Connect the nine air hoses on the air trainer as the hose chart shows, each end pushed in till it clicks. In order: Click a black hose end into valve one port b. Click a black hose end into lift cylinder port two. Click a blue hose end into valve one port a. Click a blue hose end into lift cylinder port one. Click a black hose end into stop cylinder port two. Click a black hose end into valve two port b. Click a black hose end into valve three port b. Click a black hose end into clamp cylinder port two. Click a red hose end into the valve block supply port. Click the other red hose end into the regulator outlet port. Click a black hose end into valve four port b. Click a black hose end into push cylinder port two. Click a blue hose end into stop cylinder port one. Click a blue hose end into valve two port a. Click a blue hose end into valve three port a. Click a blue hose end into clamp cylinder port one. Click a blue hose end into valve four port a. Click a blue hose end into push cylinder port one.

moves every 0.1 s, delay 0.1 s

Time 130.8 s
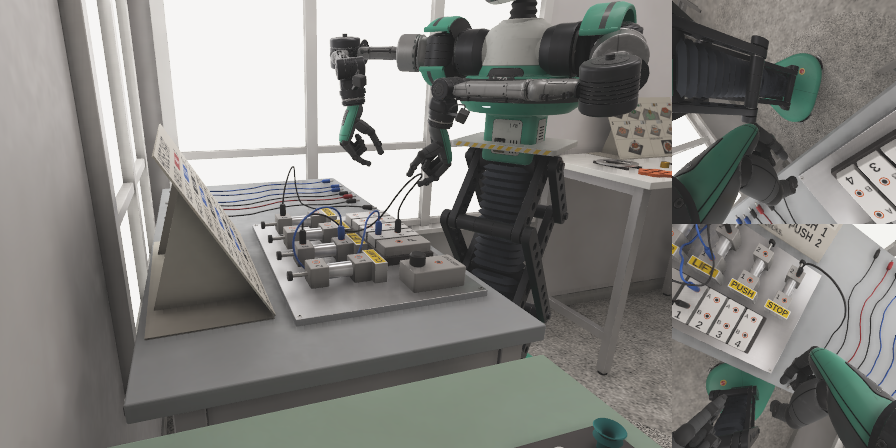C518 R524548542571570502430571496014t515526625i515567625m506544574r490540566l479539559e506482626 L552558528432573505429436470014t515474624i515433625m507457574r490460566l479461559e626503465

R502509512513526491500 L508495484503504498500
R501510513514525491500 L509496483503504498500
R501511514516524490500 L509496483504504499500
R500512514517524490500 L509496482504504499500
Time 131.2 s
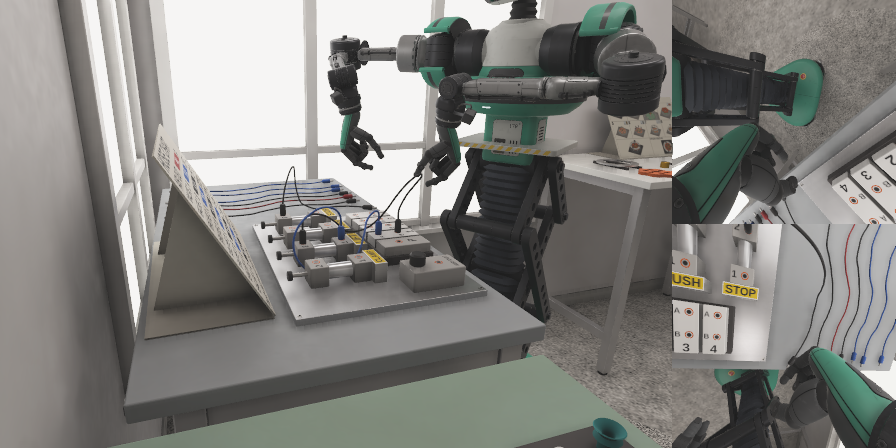C518 R525552546578561487446577535014t515526625i515567625m506544574r490540566l479539559e507484626 L556556521435575513426440471014t515474624i515433625m507457574r490460566l479461559e633502461

R500512514518523490500 L510496481504504498500
R500512514519522490500 L510495480503504498500
R499513514520521490500 L509495481503504498500
R498513514521519491500 L509496481504504498500
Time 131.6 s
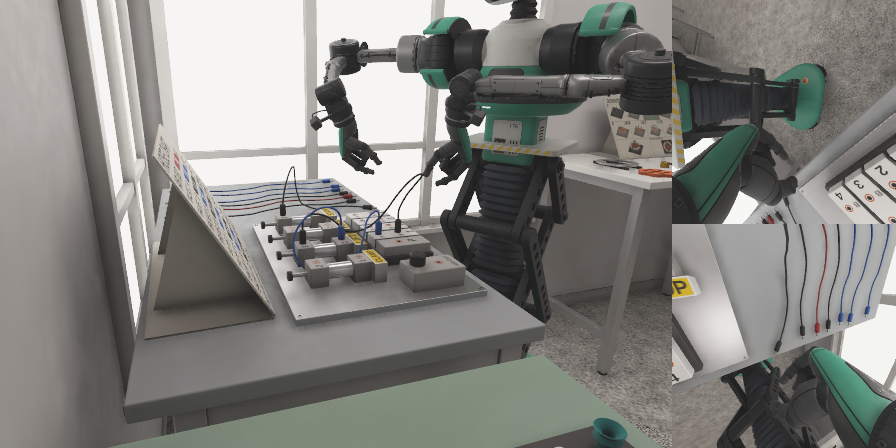C518 R525557552581554477474568568014t515526625i515567625m506544574r490540566l479539559e506486624 L560554514437575520423443473014t515474624i515433625m507457574r490460566l479461559e641501458

R498514515522518492500 L510496481504504498500
R497514513524518494500e496502486 L510495481504505498500
R497514512525517495500 L509496482504505498500
R496515511526515497500 L508496483504504498500
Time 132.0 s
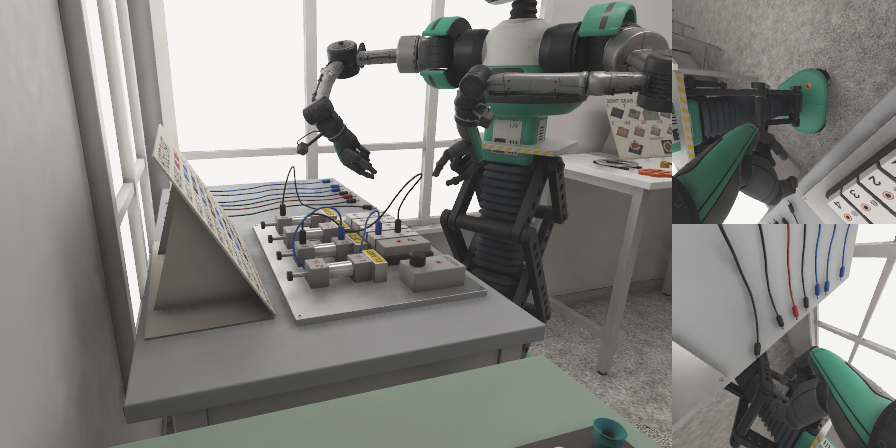C518 R523563557580554474501542591014t515526625i515567625m506544574r490540566l479539559e504487619 L564552506441575529419446475014t515474624i515433625m507457574r490460566l479461559e648499457

R496517511527513498500 L508497484504504498500
R495518508527512500500 L506497487503505498500
R496519506524510502500 L505498490503504498500
R497517503516506502500 L503499494503503499500
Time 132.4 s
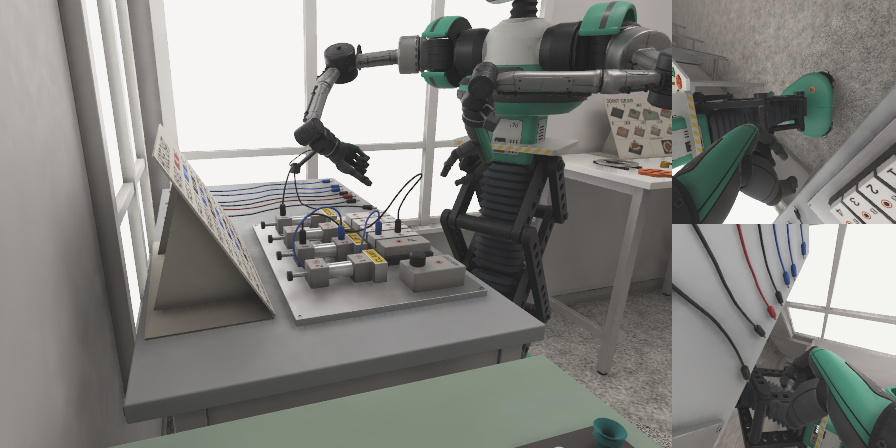C518 R521571561576562482518506598014t515526625i515567625m506544574r490540566l479539559e503491609 L567551501445575537417450477014t515474624i515433625m507457574r490460566l479461559e651499456

R499513502507503501500 L501499496502502499500
R500508501502501501500
hold
R500501500
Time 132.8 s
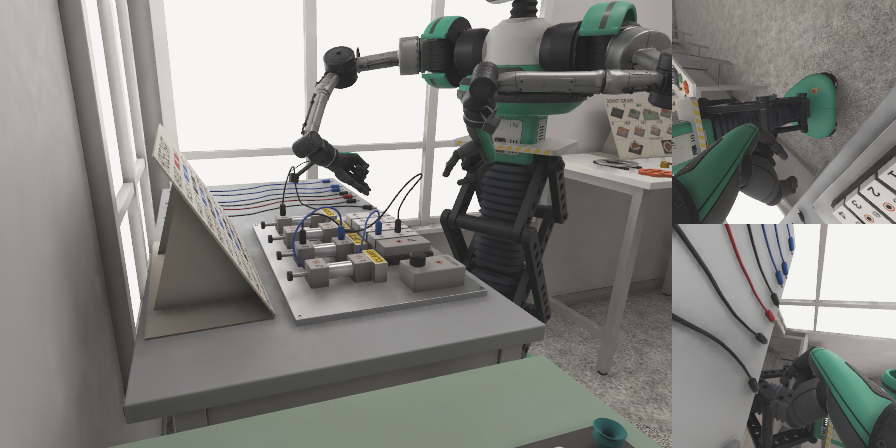C518 R521575562575564485521499598014t515526625i515567625m506544574r490540566l479539559e503493606 L567551500446575539416451478014t515474624i515433625m507457574r490460566l479461559e651499456

L501500500
hold
hold
hold
R499504500
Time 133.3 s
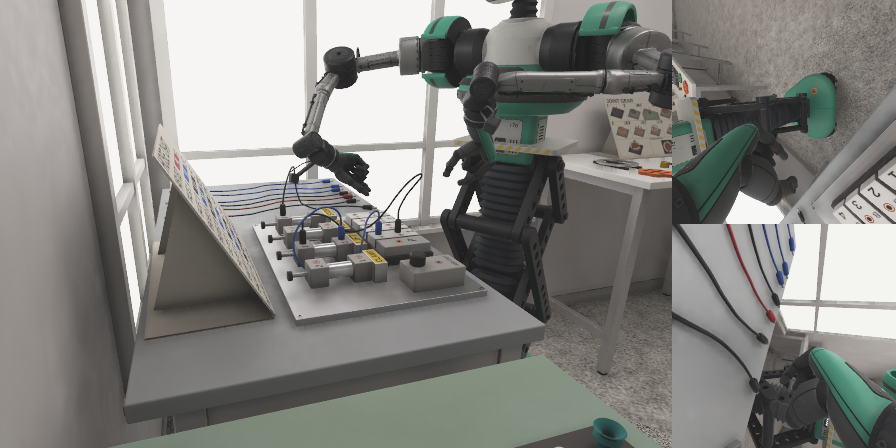C518 R521575562575564485521499598014t515526625i515567625m506544574r490540566l479539559e503493606 L568551500446575539416451478014t515474624i515433625m507457574r490460566l479461559e651499456

R499510500
R499516500
R498520499
R498520499500499500500
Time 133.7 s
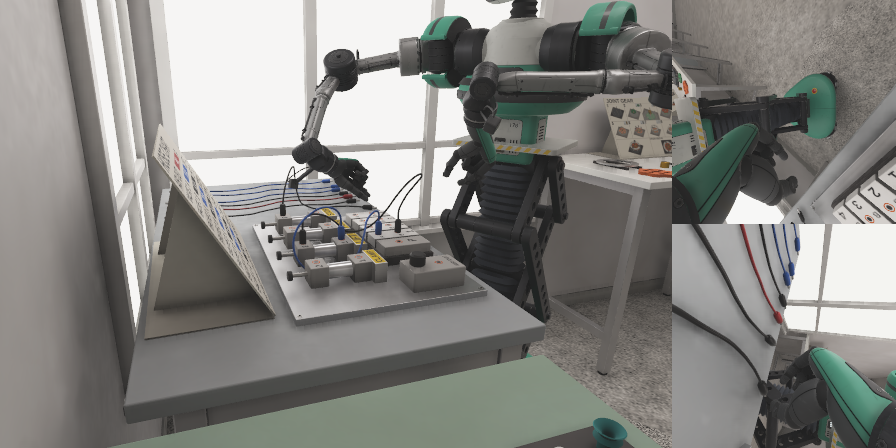C518 R520581562575564485521499598014t515526625i515567625m506544574r490540566l479539559e503496603 L568551500446575539416451478014t515474624i515433625m507457574r490460566l479461559e651499456

R499517500e501506489
R500513500500500500500
R500509500
R501505500
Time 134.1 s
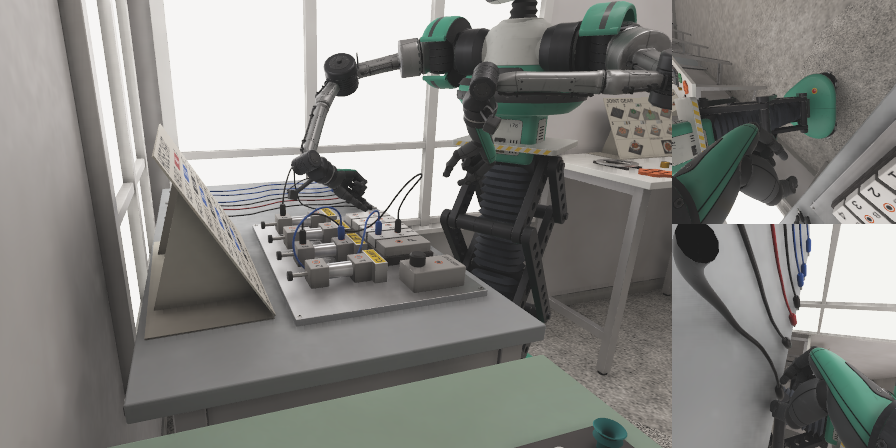C518 R520586562575564485520499598014t514526624i515567625m506544574r490540566l479539559e504499599 L568551500446575539416451478014t515474624i515433625m507457574r490460566l479461559e651499456

hold
R501503501t502500500
L499500500
Rt502504500i500498500
R501504500t502506500i500496500
R501505500
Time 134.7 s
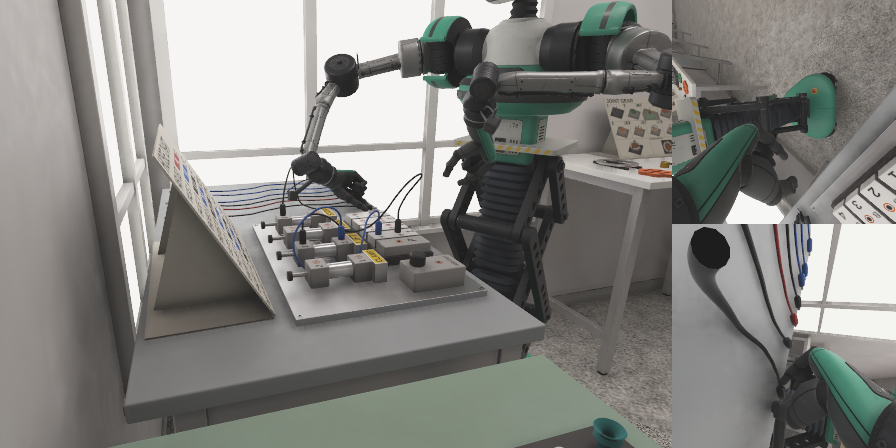C518 R520587562575564485520499598012t513528625i515567625m506544574r490540566l479539559e504499599 L568551500446575539416451478014t515474624i515433625m507457574r490460566l479461559e651499456

Rt502506500i501495500
Rt502505500
Rt502505500i501494500
Rt502506500i501494500
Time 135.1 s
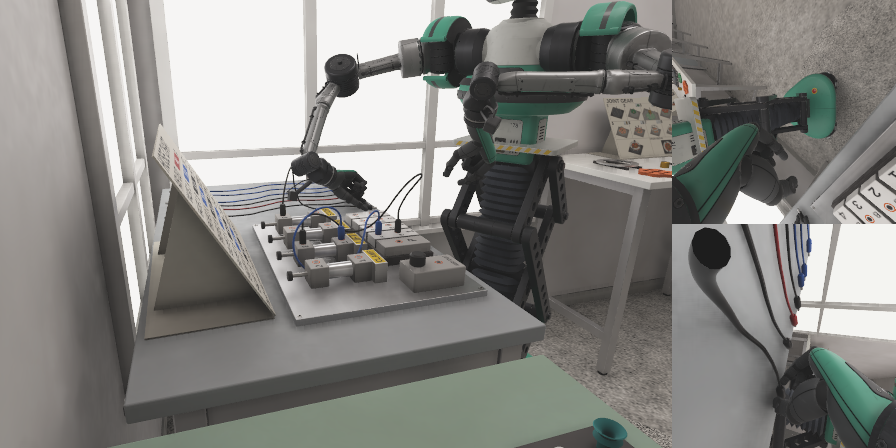C518 R520586562576564486520498598007t513533625i515566626m506544574r490540566l479539559e504499599 L568551500446575539416451478014t515474624i515433625m507457574r490460566l479461559e651499456

Rt502506500i501493500
Rt501506499i501491499
Rt501506500i501490499
Rt501502500
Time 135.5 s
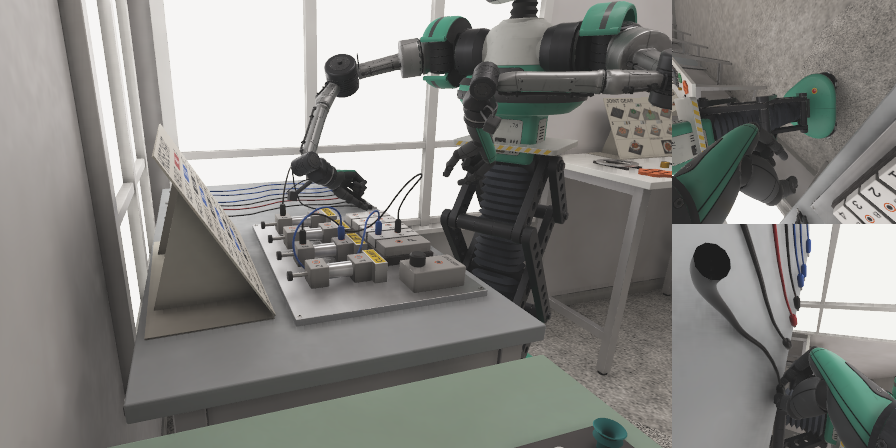C518 R520586562576564486520498598001t514538625i515564627m506544574r490540566l479539559e504499599 L568551500446575539416451478014t515474624i515433625m507457574r490460566l479461559e651499456

Rt502505498i502490497m500500499
Rt502510496i502485495m500500497r500500497l500500498
R501505499t503515494i504480493
R498499499t503516494i504478492m500500497r500500497l501500497
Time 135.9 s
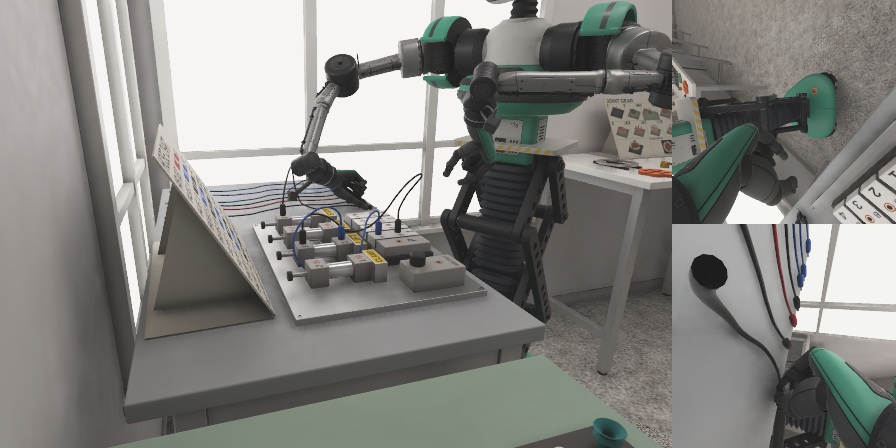C518 R520586562576564486520498598000t514540624i515563627m506544572r490540564l479539558e504499599 L568551500446575539416451478014t515474624i515433625m507457574r490460566l479461559e651499456

R495492499498500501500i504477492m500500497r500500497
R491481499491497500500t502516494m500500497l501500498
R488474499483494500500t501512496i502485495m500500497r500500497l500500498
R489475498477493501500t501510496i502487496m500500497r500500497l500500498
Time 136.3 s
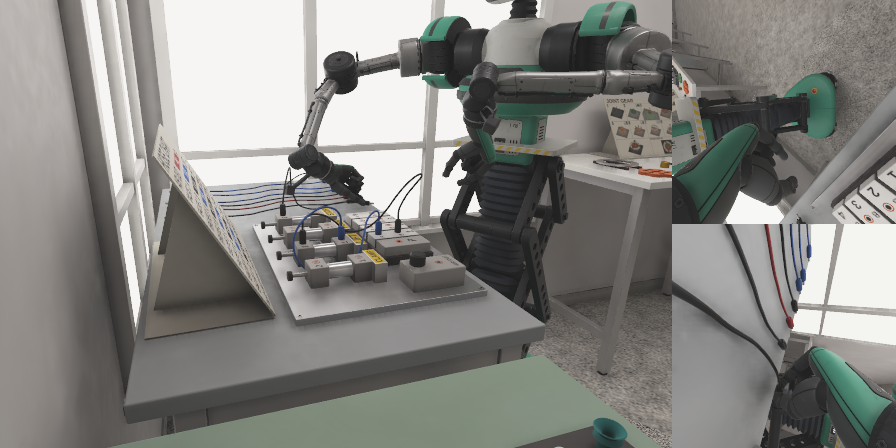C518 R516580561576562481516510598000t515538624i515561626m506544569r490540561l479539555e503495605 L567551500446575539416451478014t515474624i515433625m507457574r490460566l479461559e651499456

R491478495474492502500t501513495i502486495m500500497l500500498
R493481491473491504500t502516495i503484495m500500497r500501497l500501498
R494483488473492507500t502518494i503483494m500500497l500501498
R497485485473493509500t502519493i503481494m500500497
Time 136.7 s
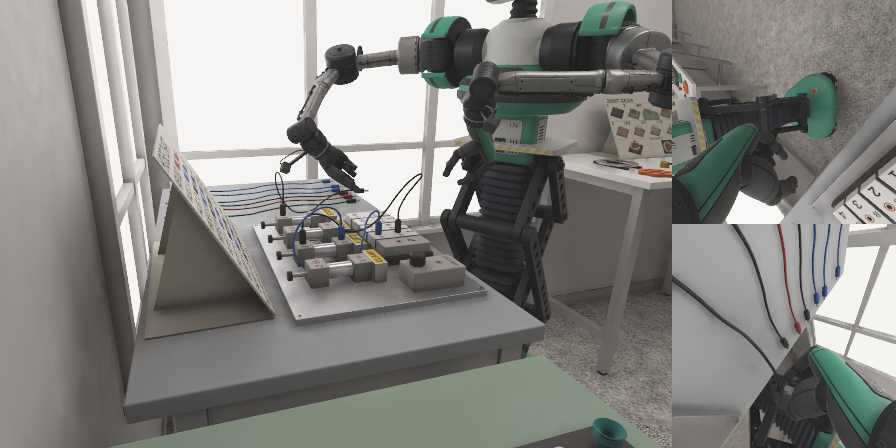C518 R513572557576557467503547588000t515538624i516561626m506544565r490541558l479540552e504490618 L568551500446575539416451478014t515474624i515433625m507457574r490460566l479461559e651499456

R498485483474493511500t501516494i502483494m500501498r499501499l500501499
R500486481475493513500t501514495i502485495l500501499
R501486479476494515500t501509497i502490497r500501499
R503487476477494517500t501511496i502488496r500501499
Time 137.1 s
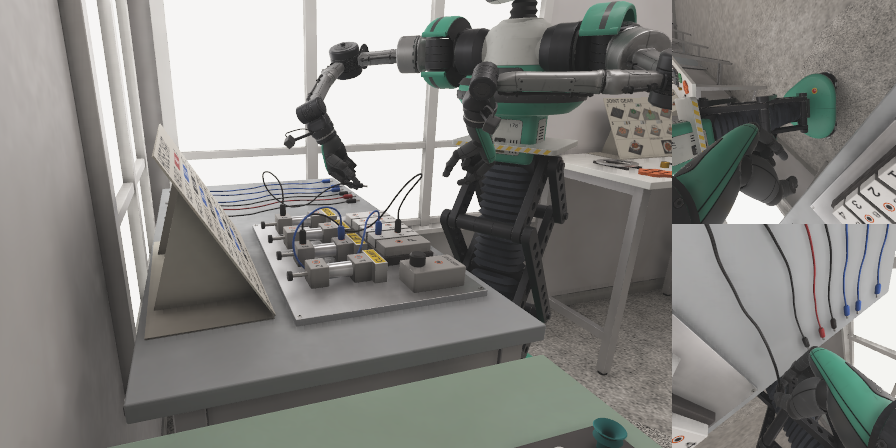C518 R513566549569556454483574565000t515538624i515562626m506545563r490542557l478541551e508487629 L568551500446575539416451478014t515474624i515433625m507457574r490460566l479461559e651499456

R504487474479494519500t501513496i502486496
R505488472480494521500t502515495i502485495
R506488471482493522500t502517494i503483494r500501500
R508489470484492523500t502518493i503481493e500497502
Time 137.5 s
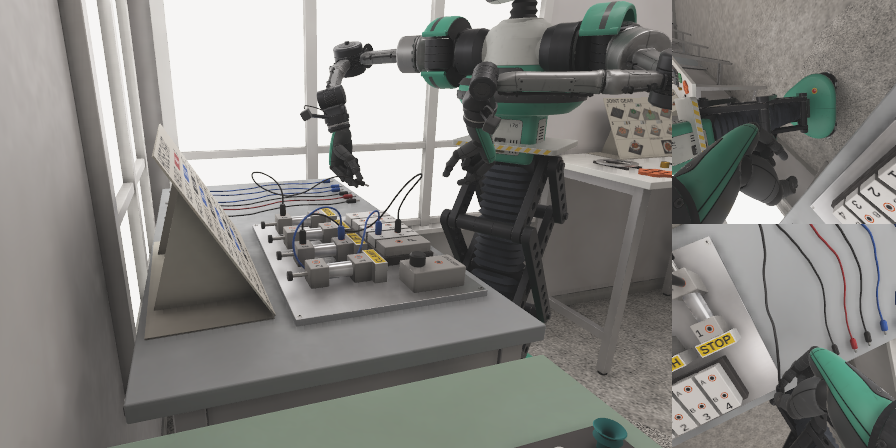C518 R514561537557560444455580540000t515538624i515562626m506545563r490542556l478542551e510486634 L568551500446575539416451478014t515474624i515433625m507457574r490460566l479461559e651499456

R509489469485492523500e497496494
R510490467486491524500i503481493
R510491466487490525500
R512492465489489525500
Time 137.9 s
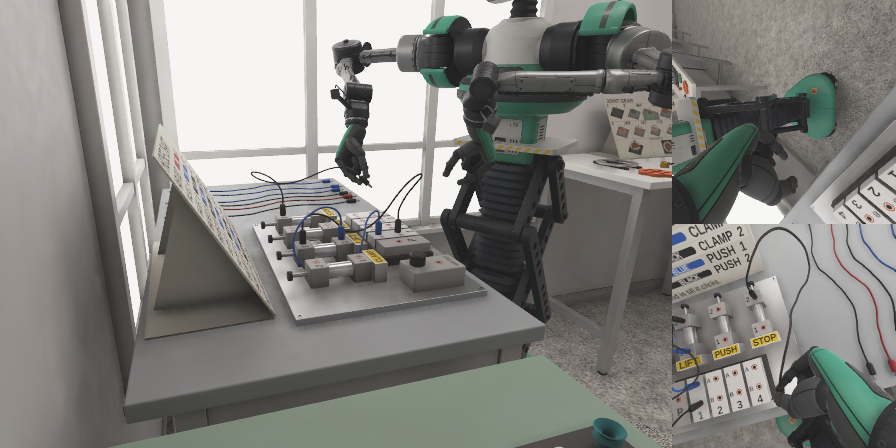C518 R517557523543565438425565516000t515539624i515561626m506545563r490543556l478542551e508486630 L568551500446575539416451478014t515474624i515433625m507457574r490460566l479461559e651499456

R512493465490488525500
R513494464492487525500
R514496464493487525500
R514498464494486524500e492505458
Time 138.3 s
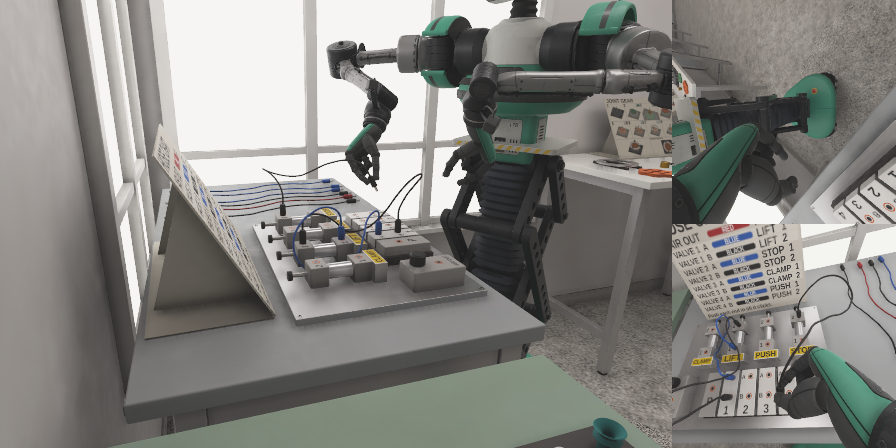C518 R522554509531571437407535493000t515539624i515561626m506545563r490543556l478542551e504488616 L568551500446575539416451478014t515474624i515433625m507457574r490460566l479461559e651499456

R514503464495485524500e494506457
R514508465496485522500e497509458
R514514470497486519500i503480492e500511462
R510517478498491512500
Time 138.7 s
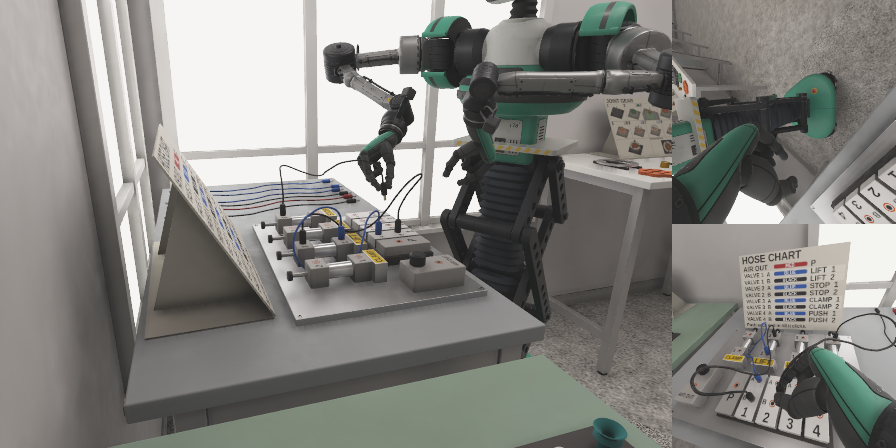C518 R528557494522576439404504471000t515538624i515561626m506545563r490543556l478542551e502491599 L568551500446575539416451478014t515474624i515433625m507457574r490460566l479461559e651499456

R506519488
R502517495
R500512498t502515494i503483494
R500507500t501510497i502488497m500500499
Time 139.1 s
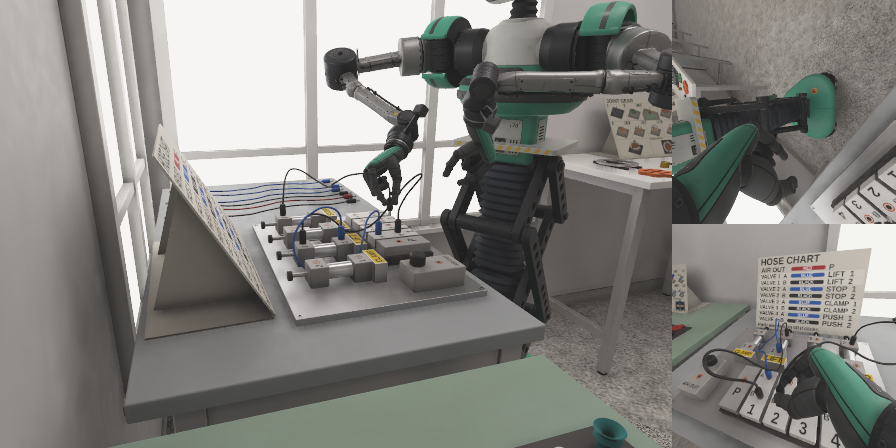C518 R529564491521576439405500468000t515538624i515561626m506545563r490543556l478542551e503495594 L568551500446575539416451478014t515474624i515433625m507457574r490460566l479461559e651499456

R500504500t501508497i502489497
Rm500499500
Rm500500501
hold
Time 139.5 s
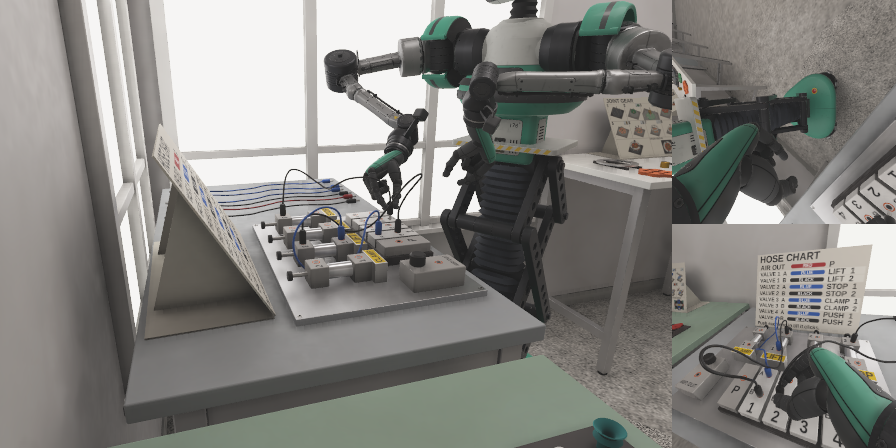C518 R529565491521576439405500468001t515537624i516561626m506545563r490543556l478542551e503496594 L568551500446575539416451478014t515474624i515433625m507457574r490460566l479461559e651499456

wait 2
R499501500502500502500
R498503500504500503500
R499504499
R500504500
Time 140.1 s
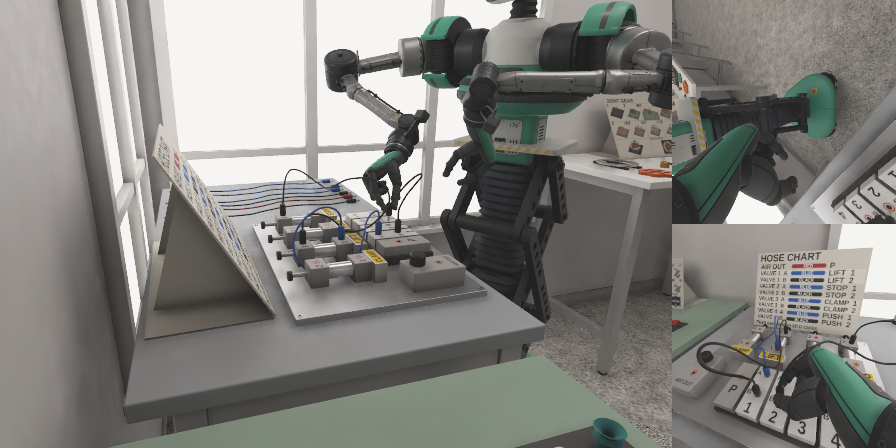C518 R529566491519579441405499468001t515537624i516561626m506545563r490543556l478542551e504495592 L568551500446575539416451478014t515474624i515433625m507457574r490460566l479461559e651499456

R500503500
R500502500
hold
hold
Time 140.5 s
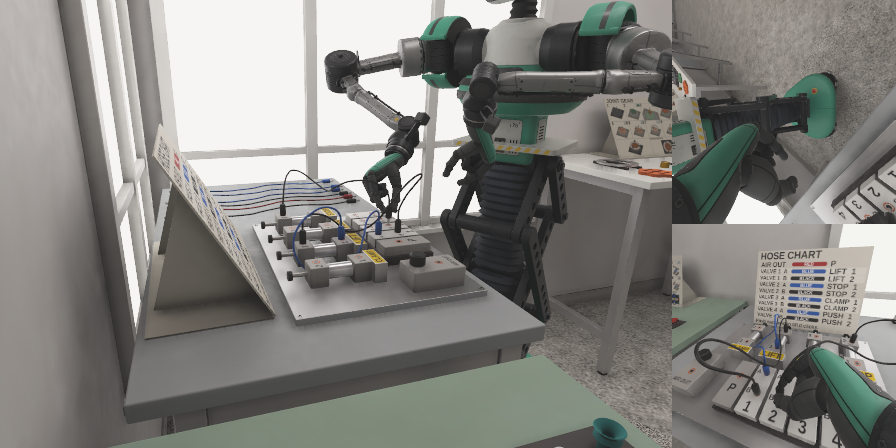C518 R529567491519579442405499468001t515537624i516561626m506545563r490543556l478542551e504496592 L568551500446575539416451478014t515474624i515433625m507457574r490460566l479461559e651499456

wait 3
R500502501
R500503501
R500504500
hold
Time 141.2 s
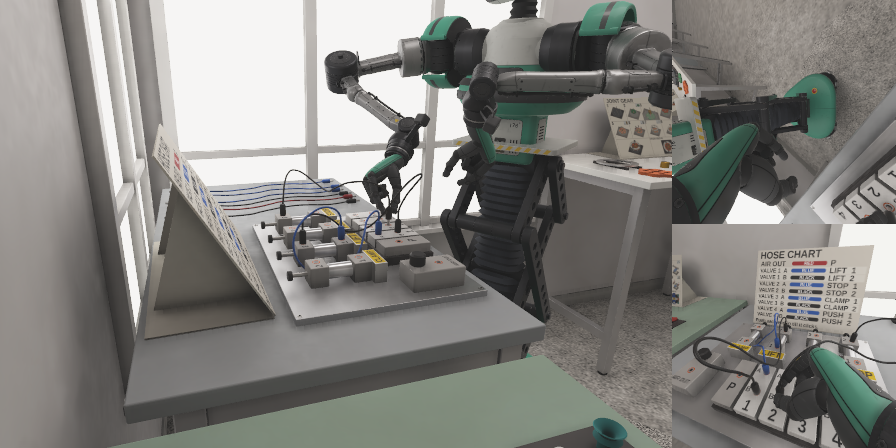C518 R529568491519579442405499468001t515537624i516561626m506545563r490543556l478542551e504497592 L568551500446575539416451478014t515474624i515433625m507457574r490460566l479461559e651499456

R500502500
Re500497497
hold
R500501500
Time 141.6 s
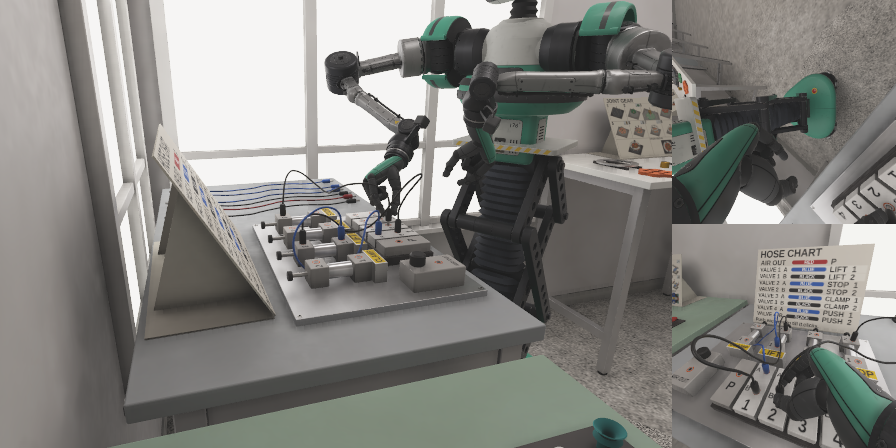C518 R529569491519579441405499468001t515537624i516561626m506545563r490543556l478542551e504496591 L568551500446575539416451478014t515474624i515433625m507457574r490460566l479461559e651499456

hold
hold
Rt501511497i502488496
Rt501513496i502486495
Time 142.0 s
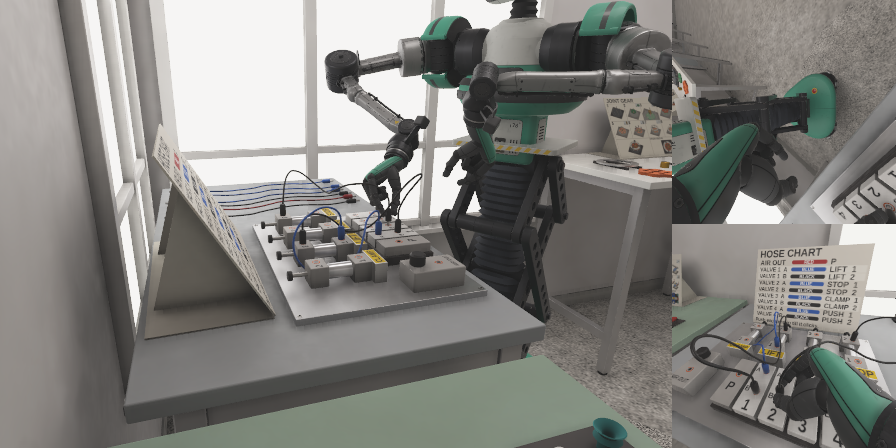C518 R529569491519579441405499468001t515537624i516561626m506545563r490543556l478542551e504496591 L568551500446575539416451478014t515474624i515433625m507457574r490460566l479461559e651499456

Rt501515496i502485495
Rt501517494i502483494
Rt502521492i503479492
R500501500501500501500t503527488i505473488
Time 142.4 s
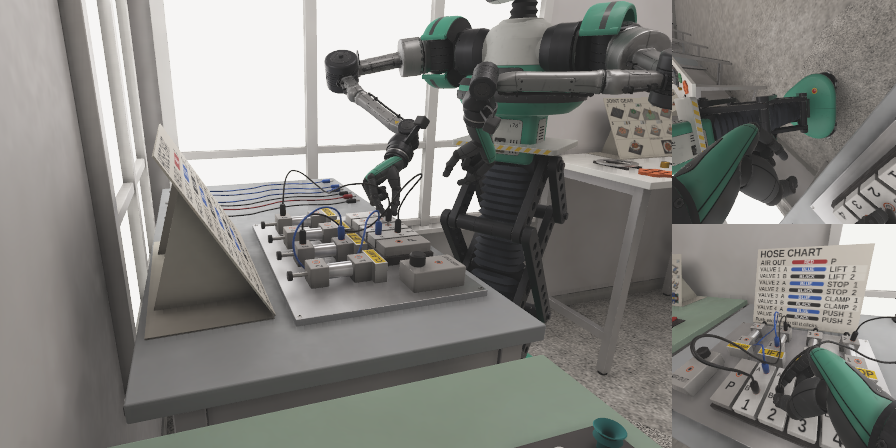C518 R529569491519579441405499468000t515537625i515560626m506545563r490543556l478542551e504496591 L568551500446575539416451478014t515474624i515433625m507457574r490460566l479461559e651499456

R501502500t503528488i505472488
Ri505472487m500500499
R500503500
R500503500
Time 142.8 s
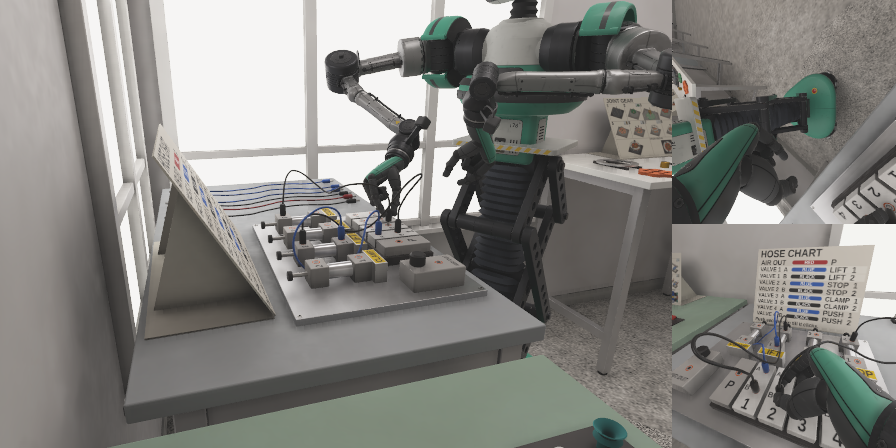C518 R529569491518580442405498468000t515538624i517560626m506545563r490543556l478542551e504496591 L568551500446575539416451478014t515474624i515433625m507457574r490460566l479461559e651499456

R500503500
R500503500
R500504500
R500505500
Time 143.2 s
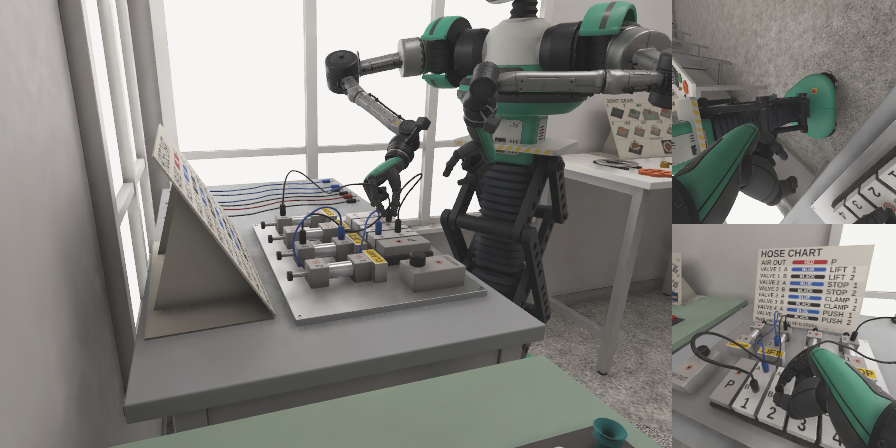C518 R529570491518579442405498468000t516538624i517560626m506545562r490543556l478542551e504497591 L568551500446575539416451478014t515474624i515433625m507457574r490460566l479461559e651499456

R500506500e501507502
R500506500e501507502
Re501505501
hold
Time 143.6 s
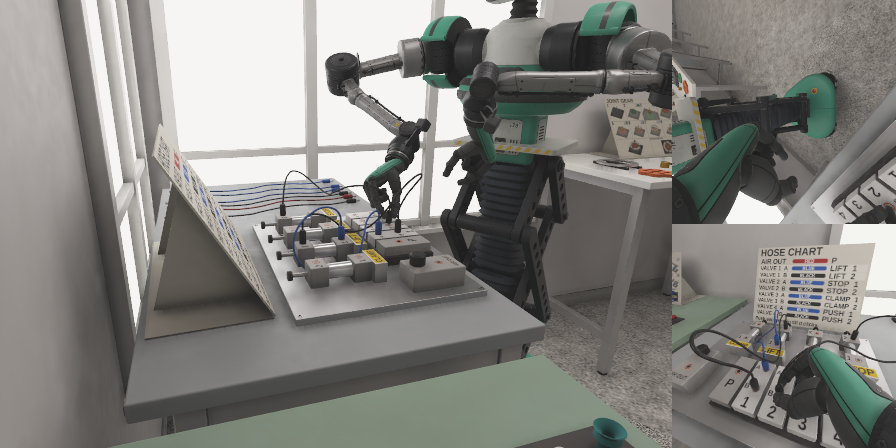C518 R529571491518579442405498468000t516538625i517560626m506545562r490543556l478542551e504498592 L568551500446575539416451478014t515474624i515433625m507457574r490460566l479461559e651499456

hold
R499504500t503529487i504470486
hold
R499506501t503530486i504469485
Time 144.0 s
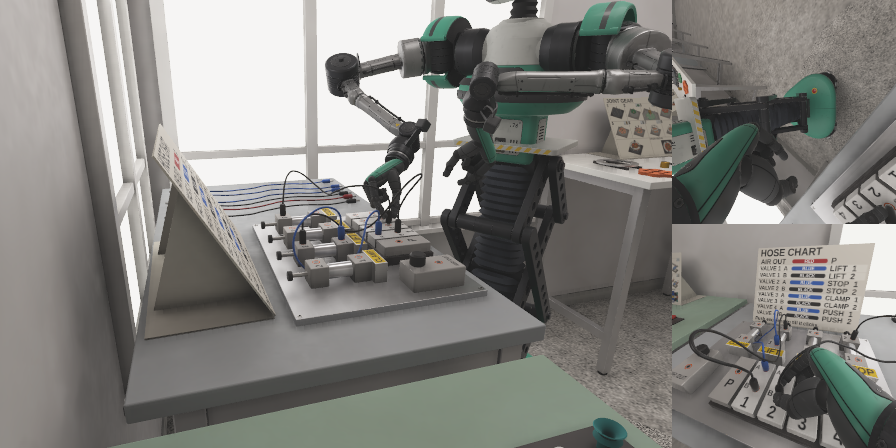C518 R529571491518579442405498468000t516538625i516560626m506545562r490543556l478542551e504498592 L568551500446575539416451478014t515474624i515433625m507457574r490460566l479461559e651499456

R499509501
R500511502
R500512502
R500512502
